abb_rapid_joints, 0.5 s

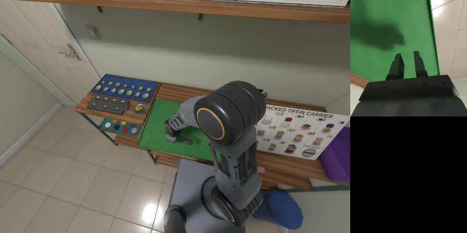R joints -50 24 130 -4 22 153, 293 266 87, 7 4 -100, -99 16 -6, 26. Torso joints 547. Base. Head 14 55. Camera 9 185 744, 55 14 -82, 25 -97 0
MoveAbsJ [-49.5,24.1,130.1,-4.2,21.8,152.6], vmax, fine, tool0;
g_MoveTo 26.0;
Set_torso [547.2];
Set_base [0.0,0.0,0.0];
Set_head [14.5,55.5];

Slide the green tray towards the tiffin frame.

MoveAbsJ [-60.0,28.9,124.9,-1.7,25.2,150.1], vmax, fine, tool0;
